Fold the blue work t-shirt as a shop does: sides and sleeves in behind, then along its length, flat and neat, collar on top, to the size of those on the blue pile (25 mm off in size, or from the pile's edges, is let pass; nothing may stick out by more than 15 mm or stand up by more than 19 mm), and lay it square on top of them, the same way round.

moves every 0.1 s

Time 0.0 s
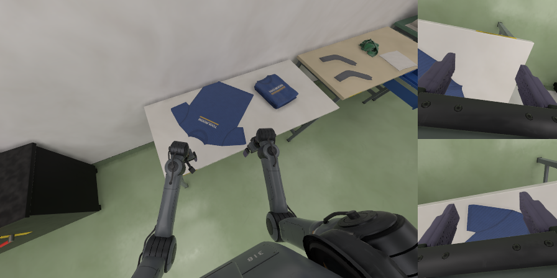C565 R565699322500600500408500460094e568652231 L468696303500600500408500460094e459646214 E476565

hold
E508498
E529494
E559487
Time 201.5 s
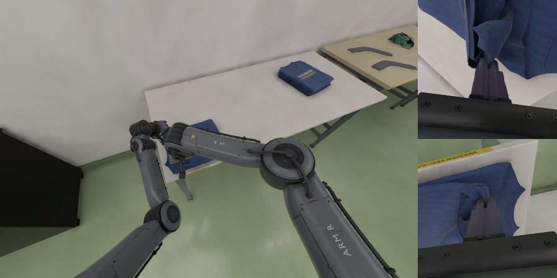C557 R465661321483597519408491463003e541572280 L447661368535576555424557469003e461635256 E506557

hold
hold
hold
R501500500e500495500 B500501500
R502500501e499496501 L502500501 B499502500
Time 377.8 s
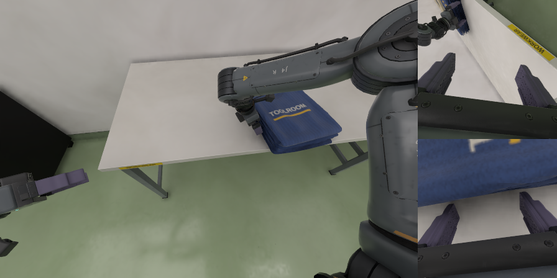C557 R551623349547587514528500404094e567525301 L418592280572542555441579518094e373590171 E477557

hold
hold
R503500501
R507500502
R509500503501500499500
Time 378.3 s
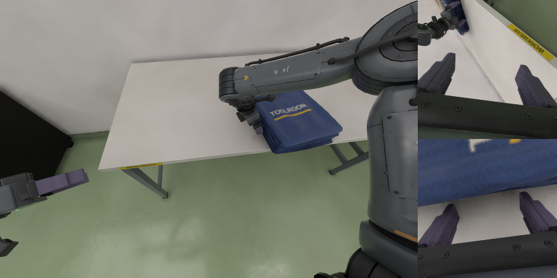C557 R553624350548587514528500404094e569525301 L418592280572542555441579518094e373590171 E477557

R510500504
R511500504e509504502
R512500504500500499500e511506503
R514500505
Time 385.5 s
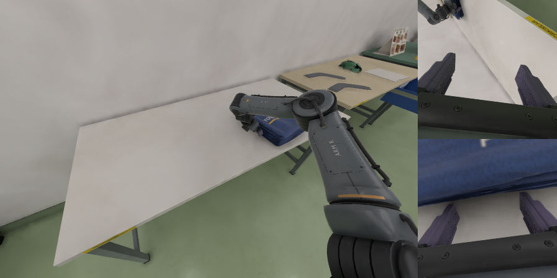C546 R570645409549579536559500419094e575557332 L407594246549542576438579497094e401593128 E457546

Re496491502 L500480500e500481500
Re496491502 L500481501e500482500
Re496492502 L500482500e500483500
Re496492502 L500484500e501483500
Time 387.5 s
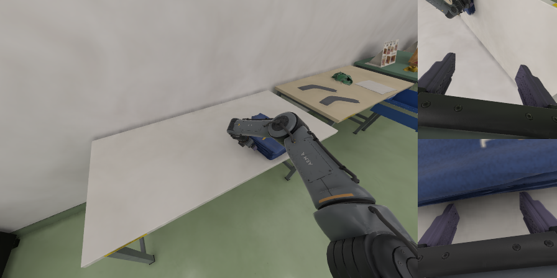C546 R570677409549579536559500419094e565577334 L407596246549542576438579496094e401593128 E457546

hold
hold
R499499497
R497499494500499500500
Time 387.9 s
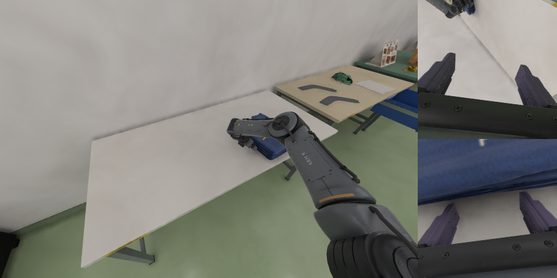C546 R570677408549579536559500420094e565576334 L407595246549542576438579496094e401593128 E457546

R496499493500498500500e509497500
R496498492501498500500e512499500
R498498490501497500500e514498500
R500499489500497500500e515496499
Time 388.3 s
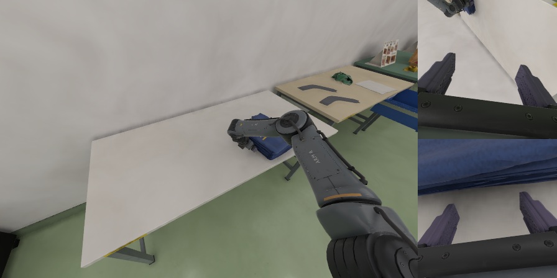C546 R569676404548579539563500422094e571574334 L407595246549542576438579497094e401593128 E457546

R502499488500495500500e522497498
R504498487500493499500e527498497
R507499484500492499500e532500494
R508499482500492500500e536500493
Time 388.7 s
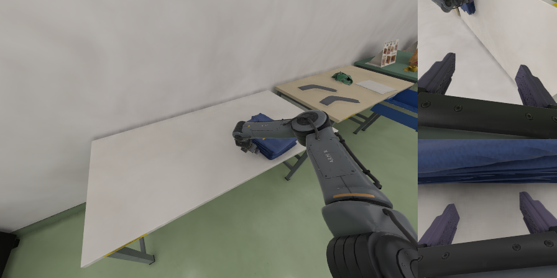C546 R571676398544579544570500429094e582574333 L407595246549542576438579497094e401593128 E457546

R510499479501491500500e538500489
R511499478501490499500e539502488
R511499477500490499500e539505485
R511499476500490500500e539504482
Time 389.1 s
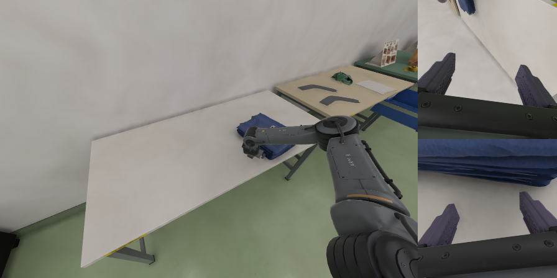C546 R575675388538578550580500440094e599575327 L407595246549542576438579497094e401593128 E457546

R512499477501490500500e540504480
R512499478501490500500e539506477
R513500479500490500500
R514499480501490499500
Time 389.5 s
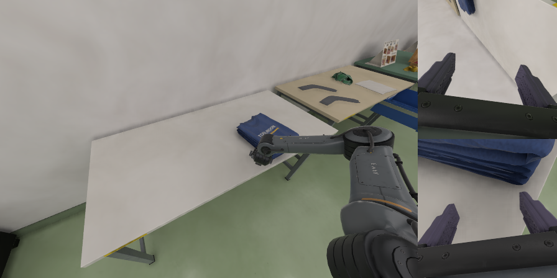C546 R581675378529577556589500454094e616576317 L407595246549542576438579497094e401593128 E457546

R515499481501490499500
R515500481500490500500
R515500483501490500500
R514499486501490500500
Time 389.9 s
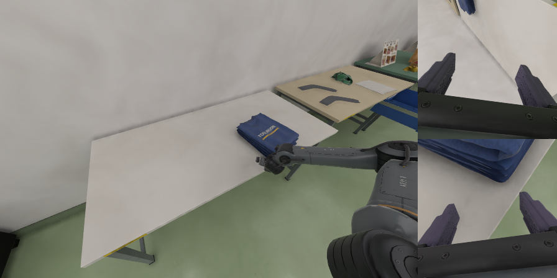C546 R587674371522576561594500466094e631577304 L407595246549542576438579497094e401593128 E457546

R513500489501490500500
R513500492501490500500
R514500494501491500500
R515500497501491500500
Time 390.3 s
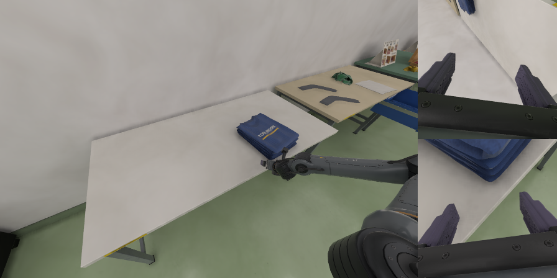C546 R593674367513575565598500481094e639575291 L407595246549542576438579497094e401593128 E457546

R515500499501492500500
R515499500501493500500
R514499500501493500500
R511500501501494500500
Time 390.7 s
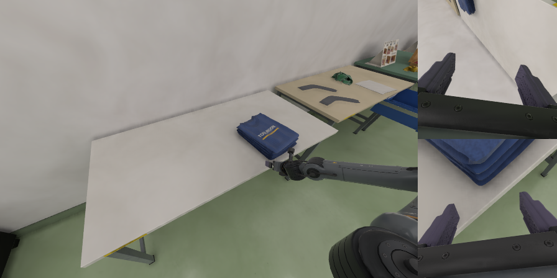C546 R600674367506574567600499492094e643572284 L407595246549542576438579497094e401593128 E457546

R507500501
R502500500
hold
hold
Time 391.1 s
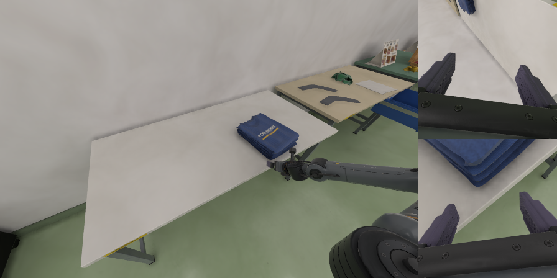C546 R601674367505574567600500493094e644572282 L407595246549542576438579496094e401593128 E457546

R500500503
R501500506
R501500509
R501500510
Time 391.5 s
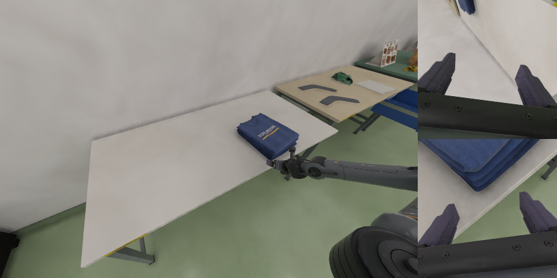C546 R601674370505574567600500493094e643572284 L407595246549542576438579496094e401593128 E457546

R501500511
R501500512
R502500513
R502500514
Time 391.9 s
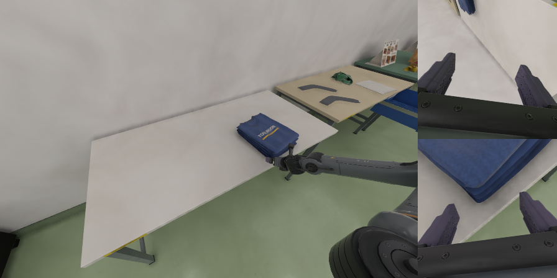C546 R602674376505574567600500493094e642573287 L407595246549542576438579496094e401593128 E457546

R502500515
R501499516
R500499517
R501500518
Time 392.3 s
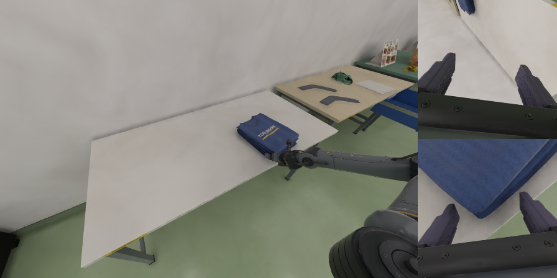C546 R602674383505574567600500493094e640573291 L407595246549542576438579496094e401593128 E457546

R501500518
R501499519501499500500
R500499521
R500500521
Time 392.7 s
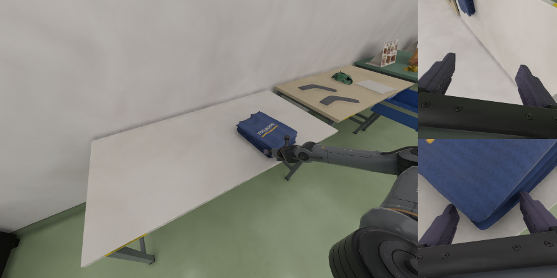C546 R603674391504574567600500494094e637574296 L407595246549542576438579496094e401593128 E457546

R500499521501500500500
R501499521
R501499521501499500500
R500499522
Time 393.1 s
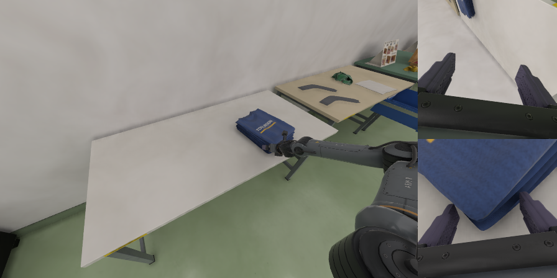C546 R603674399503573568600500495094e633575301 L407595246549542576438579496094e401593128 E457546

R500499522
R500499521501500500500
R501500521
R501500521501499499500
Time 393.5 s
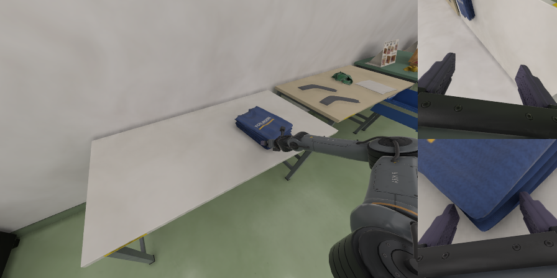C546 R603674410503573569600500496094e628577307 L407595246549542576438579496094e401593128 E457546

R500499521
R500499520501499500500
R500499520
R501500520501500500500
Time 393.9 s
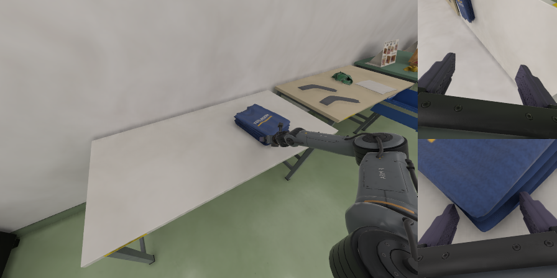C546 R603674419502572569600500497094e622578312 L407595246549542576438579496094e401593128 E457546

R501500519
R501500518501500500500
R500499517
R500499517501499500500e485501511
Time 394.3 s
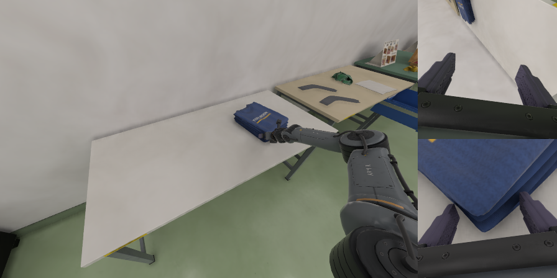C546 R604674426502571570600500497094e616580317 L407595246549542576438579496094e401593128 E457546

R500499516
R500499516
R501501514
R500500513
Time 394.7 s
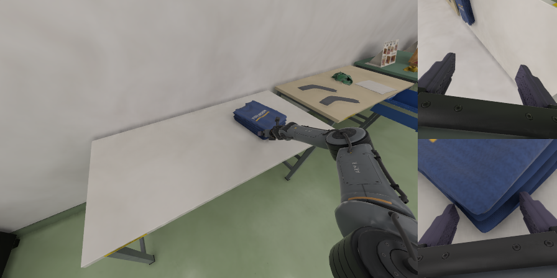C546 R604674432501571570600500498094e610582321 L407595246549542576438579496094e401593128 E457546

R500500511
R499500510501499500500
R500500509
R500500507
